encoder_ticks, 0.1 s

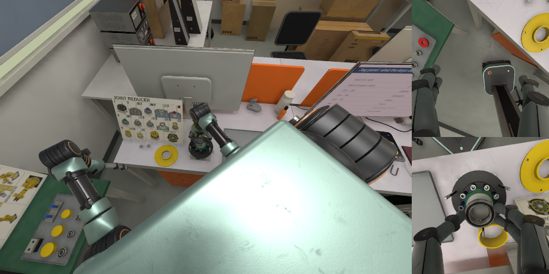R joints 4 4 95 6 -98 -41, 440 -254 158, 1 3 -100, 74 67 3, 46, tips 0 -33 145, 12 30 146, -12 30 147. L joints 17 -6 93 -6 -110 81, 501 200 243, 0 0 -100, -16 -99 0, 126, tips 0 75 145, 12 -74 147, -12 -74 147. Torso joints 892. Base. Camera 107 -40 886, 39 -30 -87, -60 -80 0
2089,2096,3131,2118,929,1579,46,0,-33,145,12,30,146,-12,30,147,2245,1974,3107,1974,792,2964,126,0,75,145,12,-74,147,-12,-74,147,892,0,0,2048

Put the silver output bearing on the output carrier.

2090,2092,3124,2105,937,1576,31,0,-22,143,12,22,145,-12,22,145,2244,1975,3108,1974,792,2964,126,0,75,145,12,-74,147,-12,-74,147,892,0,0,2048
